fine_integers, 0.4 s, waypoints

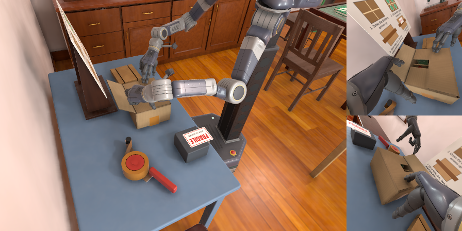R 498 -27 112, 16 22 -96, 58 77 27, 96, tips 15 -12 123, 24 106 124, 6 107 125, -10 40 66, -21 39 60. L 586 219 179, -13 -31 -94, -70 70 -13, 96, tips 15 13 123, 24 -106 124, 6 -107 125, -10 -40 66, -21 -39 59. Base. Camera 704 914 825, -25 -65 -72, -95 29 7
49767,-2703,11166,9554,28761,3938,9600,1532,-1190,12306,2394,10585,12425,626,10669,12532,-1002,3990,6608,-2146,3905,5951,58640,21862,17879,10794,-26739,3526,9600,1546,1254,12271,2351,-10622,12412,598,-10661,12532,-1007,-4015,6593,-2110,-3942,5934,0,0,0

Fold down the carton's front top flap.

49628,-2773,11002,9462,28916,3664,9600,1553,-1244,12275,2349,10682,12426,663,10153,12656,-1006,3983,6605,-2100,3917,5861,58668,27013,18162,13715,-24071,4770,9600,1554,1249,12272,2344,-10624,12432,602,-10639,12535,-1015,-4013,6583,-2091,-3936,5768,67,13,1
